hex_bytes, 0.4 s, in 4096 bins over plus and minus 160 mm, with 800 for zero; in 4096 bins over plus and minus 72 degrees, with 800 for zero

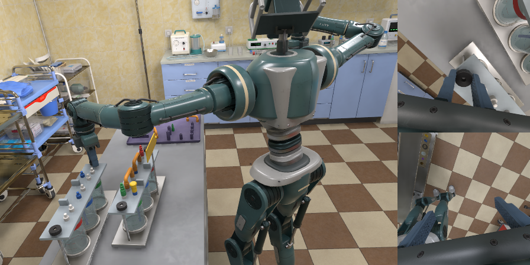R 452 392 1426, 0 100 0, 83 0 55, 110. L -415 564 901, 1 100 0, 58 -1 -82, 28. Base. Camera 731, -3 46 89, 100 5 0

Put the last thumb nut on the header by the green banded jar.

8008008008008008000008037FB8037FC7FDD30CDC800800800
